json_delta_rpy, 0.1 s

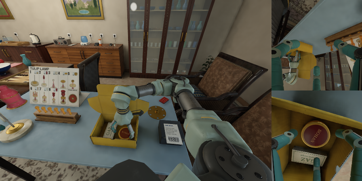R 404 -210 64, 0 0 -100, -54 84 0, 94, tips 0 -56 147, 48 27 147, -47 27 147. L 599 263 190, 4 -64 -77, 84 43 -32, 85, tips 0 51 147, 43 -25 147, -43 -25 146. Base. Head -37 34. Camera 97 -53 563, 66 -50 -57, -60 -80 0

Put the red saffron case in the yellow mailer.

{"right": {"position": {"x": 0.2, "y": 0.0, "z": 12.8}}}
